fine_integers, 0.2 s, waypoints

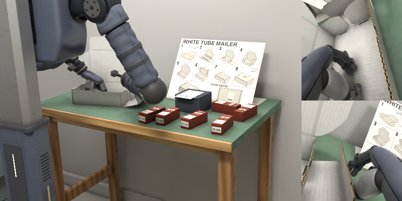R 534 -127 842, 48 17 -86, 87 -23 44, 17, tips 12 31 124, 24 63 125, 7 63 125, -10 40 66, -22 39 60. L 498 125 817, 2 0 -100, -43 90 -1, 27, tips 15 -25 123, 24 -69 125, 6 -65 124, -10 -43 56, -22 -42 51. Base. Camera -1079 -984 1355, 85 44 -28, 45 -89 -4
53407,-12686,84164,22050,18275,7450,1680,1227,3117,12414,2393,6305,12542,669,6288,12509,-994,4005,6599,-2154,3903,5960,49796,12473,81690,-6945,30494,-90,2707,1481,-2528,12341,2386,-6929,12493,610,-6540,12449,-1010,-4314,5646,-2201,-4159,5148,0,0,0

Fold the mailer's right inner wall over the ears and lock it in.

53491,-11155,85693,20262,19139,7852,1894,1769,2908,12515,2399,6322,12547,673,6305,12516,-1002,3963,6567,-2135,3904,5968,49387,12831,79431,-6839,30599,96,1191,1556,-3128,12285,2359,-6524,12438,608,-6528,12414,-1024,-4301,5664,-2144,-4132,5232,-1,0,-1
